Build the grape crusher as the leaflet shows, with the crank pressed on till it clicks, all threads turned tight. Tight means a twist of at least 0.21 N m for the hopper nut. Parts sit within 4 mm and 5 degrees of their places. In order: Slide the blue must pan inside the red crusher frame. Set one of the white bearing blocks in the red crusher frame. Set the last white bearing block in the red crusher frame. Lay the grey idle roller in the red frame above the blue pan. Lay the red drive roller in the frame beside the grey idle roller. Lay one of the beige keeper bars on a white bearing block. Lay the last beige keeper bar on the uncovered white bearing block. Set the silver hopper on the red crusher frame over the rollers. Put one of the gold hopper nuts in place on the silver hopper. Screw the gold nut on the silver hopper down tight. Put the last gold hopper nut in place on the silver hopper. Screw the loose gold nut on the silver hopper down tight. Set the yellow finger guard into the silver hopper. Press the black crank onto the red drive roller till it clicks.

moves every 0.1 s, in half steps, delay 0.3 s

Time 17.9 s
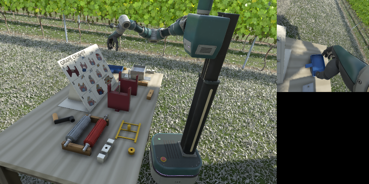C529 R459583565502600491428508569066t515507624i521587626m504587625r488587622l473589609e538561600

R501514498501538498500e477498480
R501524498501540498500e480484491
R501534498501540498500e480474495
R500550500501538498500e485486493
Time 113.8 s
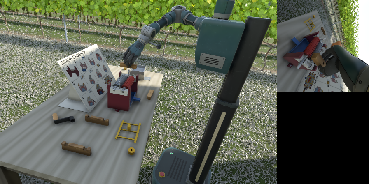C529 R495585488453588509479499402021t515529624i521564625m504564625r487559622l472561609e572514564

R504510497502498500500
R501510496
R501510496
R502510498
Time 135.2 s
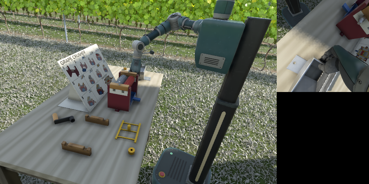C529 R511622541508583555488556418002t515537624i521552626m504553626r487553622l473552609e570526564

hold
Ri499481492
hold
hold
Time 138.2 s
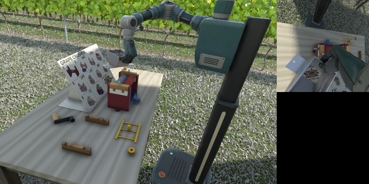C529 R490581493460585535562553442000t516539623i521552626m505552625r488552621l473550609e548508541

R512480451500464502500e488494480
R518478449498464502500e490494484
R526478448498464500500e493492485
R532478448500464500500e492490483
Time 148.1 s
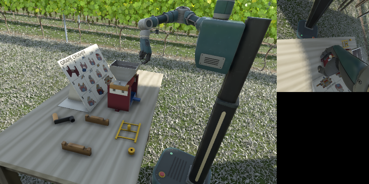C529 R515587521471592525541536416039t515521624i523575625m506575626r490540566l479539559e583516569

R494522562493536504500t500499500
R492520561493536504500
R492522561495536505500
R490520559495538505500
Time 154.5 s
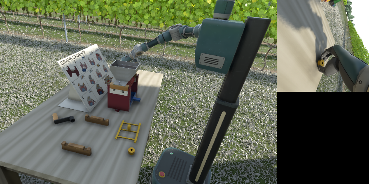C529 R482631594501591540400500502021t515529624i523564625m507564626r490540562l479539556e576544566

R503472487r500501497l500500498
R507446474498498500500e519464514
R512430451492496500500r500501498l500501498e526454519
R516428429490492500500e535454519
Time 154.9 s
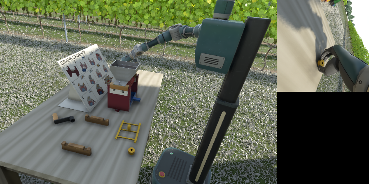C529 R482630593501591541400501502021t515528624i524563625m506564626r490540559l479540553e577542567

R520430416488490500500t500511497i499496499m500493497r500501498e534458517
R521432414487490499500t501512497i499495499m500492497l500501499
R521434412485492499500t501514496r500501499
R521434412485492499500r499502499
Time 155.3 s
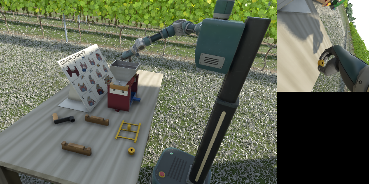C529 R485615580499594535400500497020t515528624i524563625m506564626r490541557l478541552e585533571

R521434412485490499500
R519432412488490500500
R519432412490490502500e513466501
R517430415494490501500e508466500
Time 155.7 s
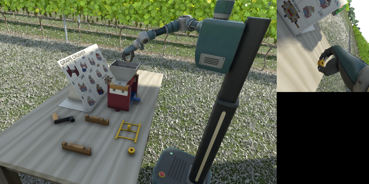C529 R490602562498597525400500490020t516529624i524563625m506564626r490543556l478542551e591526573

R511424426505488505500e502470498
R502420440516488509500e497472496
R487426466522492510500e486470493
R473430487522498508500e475470489
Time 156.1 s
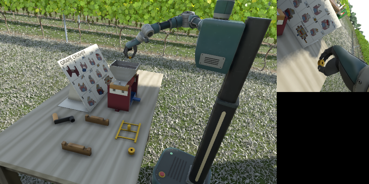C529 R493587545493597523402497483020t516529624i524563625m506564626r490543556l478542551e593519573

R463424487510508498500e461460481
R460416474494514491500e450452474
R463426459483516487500
R471446451481514486500t499513496i499494498
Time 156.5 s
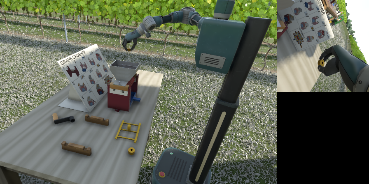C529 R488571541489593535402496481020t516529624i524563625m506564626r490543556l478542551e588512571

R479468447483514487500
R483480448486512491500
R491490465
R497498486498502498500
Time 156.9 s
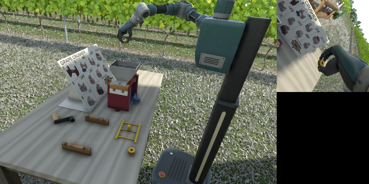C529 R482559531502597524400504492020t515529624i524563625m506564626r490543556l478542551e577505565

hold
hold
hold
hold
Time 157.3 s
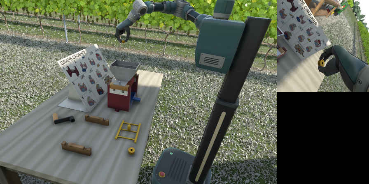C529 R481558527505598520400506495020t515529624i524562625m506564626r490543556l478542551e574504563

hold
R502500498
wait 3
B499503500
B495510500
B489520500
Rt501513497m501491497 B483531500
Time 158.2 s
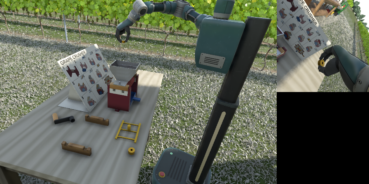C529 R481558527505598520400506495020t515529624i524562625m506564626r490543556l478542551e574504562

B478541500
B474548500
B471554500
B469557500
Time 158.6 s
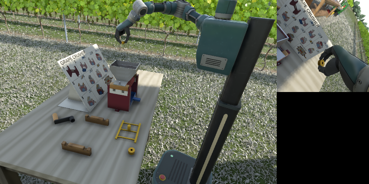C529 R481559517505598520400506495020t515528624i524562625m507564626r490543556l478542551e574504549

B468558499
Rt501512497i499496499m499493497 B469557499
Rt501510497i499497499m499494497 B471555500
B473551500
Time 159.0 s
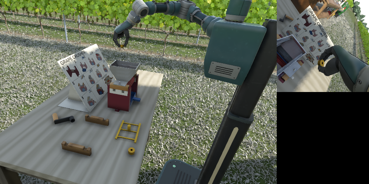C529 R481558490505598520400506495020t515528624i524562625m507564626r490543556l478542551e574504522

B476544500
Rm500494498 B480536500
B486526500
B491516500
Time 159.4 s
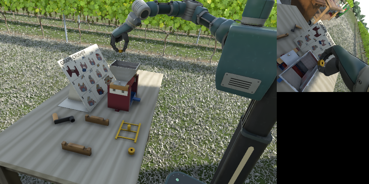C529 R481558464505598520400506495020t516528624i524563625m506564625r490543556l478542551e575505497

R500500502
Rt500512497i499495499m500492497
Rt500513497
hold
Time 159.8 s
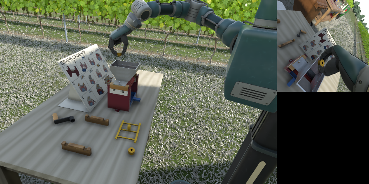C529 R481558452505598520400506495020t516528624i524563625m507564626r490543556l478542551e575505488

Rt501514496i499494498
hold
hold
hold
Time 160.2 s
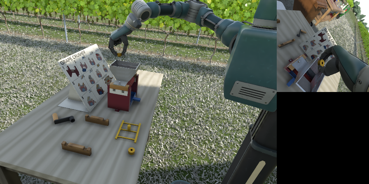C529 R481559454505598520400506495020t516529624i524563625m507564626r490543556l478542551e575505488

hold
R505522487507498503500
R509546474513496503500
R511564465517496505500
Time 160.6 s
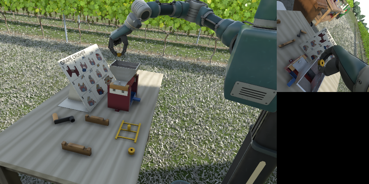C529 R481558453505598520400506495020t516529624i524563625m507564626r490543556l478542551e575505488

R511570463520496506500
R513572465520496506500t500509498i499497499m499493498e471520488
R512566469517496505500
R510556478513496503500
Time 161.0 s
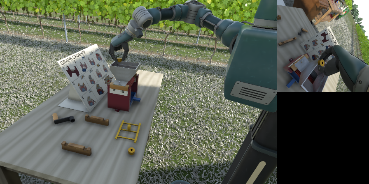C529 R483569448501596529400504493020t516529624i524563625m507564626r490543556l478542551e571508487

R507546484509496502500
R502534491
R501524496502500502500
R502512498
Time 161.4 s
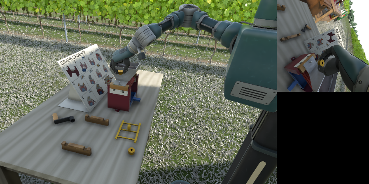C529 R485582443497592540400501490020t516528624i523563625m506564626r490543556l478542551e566513485

hold
hold
hold
hold
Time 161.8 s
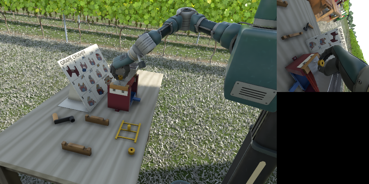C529 R485586443496591541401500490020t516528624i523563625m506564626r490543556l478542551e565515485

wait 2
R499500494
R498502490
R498506488500498502500
R498508492
R501510496
R502508498
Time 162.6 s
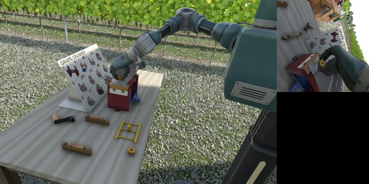C529 R484587442496591541401500490020t516528624i523563625m506564626r490543556l478542551e564516484

R502510498t499510497
R502510498
R502510498e498502498
R502510498e498502498
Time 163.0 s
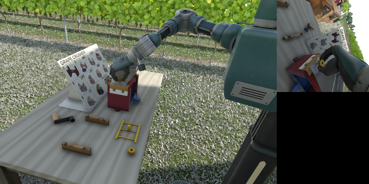C529 R484589442495591541401500489020t516528624i523563625m506564626r490543556l478542551e564517484

R501508496e498504498
hold
R502500498
Rt501511497m500491496
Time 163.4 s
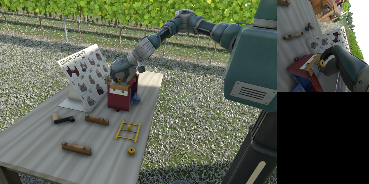C529 R484591442495591541401500489020t515529624i523563625m506564626r490543556l478542551e563518484

Rt501512497i500496499
R501500496500504500500t500509498i500497499m500492496
R499500496500518500500t500510497
R499502496500532500500t501512497i499496499m499491496
R499502496500540500500t502513497m499490496
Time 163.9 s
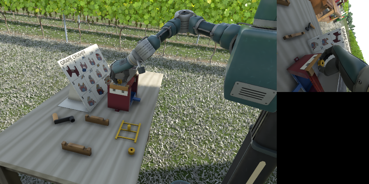C529 R484592442495591541401500489020t515529624i524563625m507564626r490543556l478542551e563518484

R499500496500540500500t502512497m499491496
R500500498500540500500t502513497m500490496e467504470
R498500498500540500500
R500500498502540498500
